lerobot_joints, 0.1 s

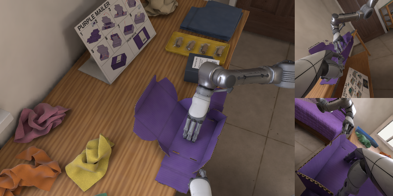R joints 57 29 -39 85 82 -78 -37, 683 -35 796, 1 3 -100, 2 100 3, 104, tips 9 -12 132, 25 113 135, 7 113 135, -11 113 132. L joints 20 42 -9 118 76 -69 -23, 590 214 792, 16 -29 -94, -45 83 -34, 0, tips 27 -85 102, 32 -119 131, 5 -43 71, -11 -41 63. Torso joints 585. Base. Camera 558 685 1832, 28 -58 -77, -90 -43 -1
{"right_j1.pos": 57.1, "right_j2.pos": 28.7, "right_j3.pos": -38.5, "right_j4.pos": 85.0, "right_j5.pos": 82.2, "right_j6.pos": -78.3, "right_j7.pos": -36.9, "right_grip.pos": 100, "right_thumb_x.pos": 8.6, "right_thumb_y.pos": -11.8, "right_thumb_z.pos": 131.9, "right_index_x.pos": 24.7, "right_index_y.pos": 112.7, "right_index_z.pos": 134.7, "right_middle_x.pos": 6.6, "right_middle_y.pos": 112.9, "right_middle_z.pos": 134.8, "right_ring_x.pos": -10.9, "right_ring_y.pos": 113.5, "right_ring_z.pos": 131.7, "left_j1.pos": 19.7, "left_j2.pos": 41.5, "left_j3.pos": -9.2, "left_j4.pos": 118.3, "left_j5.pos": 75.7, "left_j6.pos": -69.0, "left_j7.pos": -23.2, "left_grip.pos": 0, "left_thumb_x.pos": 27.2, "left_thumb_y.pos": -84.9, "left_thumb_z.pos": 101.6, "left_index_x.pos": 31.8, "left_index_y.pos": -118.5, "left_index_z.pos": 131.0, "left_middle_x.pos": 5.4, "left_middle_y.pos": -43.0, "left_middle_z.pos": 70.8, "left_ring_x.pos": -10.9, "left_ring_y.pos": -40.7, "left_ring_z.pos": 63.2, "t1.pos": 584.7, "forward.pos": 0.0, "left.pos": 0.0, "turn_left.pos": 0.0}

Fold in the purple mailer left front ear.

{"right_j1.pos": 56.7, "right_j2.pos": 28.1, "right_j3.pos": -39.2, "right_j4.pos": 83.6, "right_j5.pos": 82.1, "right_j6.pos": -78.2, "right_j7.pos": -37.6, "right_grip.pos": 90, "right_thumb_x.pos": 9.6, "right_thumb_y.pos": -6.2, "right_thumb_z.pos": 133.4, "right_index_x.pos": 24.7, "right_index_y.pos": 112.7, "right_index_z.pos": 134.7, "right_middle_x.pos": 4.6, "right_middle_y.pos": 114.9, "right_middle_z.pos": 136.8, "right_ring_x.pos": -10.9, "right_ring_y.pos": 113.6, "right_ring_z.pos": 131.6, "left_j1.pos": 23.2, "left_j2.pos": 40.6, "left_j3.pos": -10.6, "left_j4.pos": 114.5, "left_j5.pos": 75.5, "left_j6.pos": -69.0, "left_j7.pos": -23.7, "left_grip.pos": 0, "left_thumb_x.pos": 27.2, "left_thumb_y.pos": -84.6, "left_thumb_z.pos": 102.6, "left_index_x.pos": 31.6, "left_index_y.pos": -119.1, "left_index_z.pos": 131.3, "left_middle_x.pos": 5.8, "left_middle_y.pos": -42.6, "left_middle_z.pos": 69.7, "left_ring_x.pos": -10.9, "left_ring_y.pos": -40.7, "left_ring_z.pos": 63.1, "t1.pos": 583.6, "forward.pos": 0.0, "left.pos": 0.0, "turn_left.pos": 0.0}
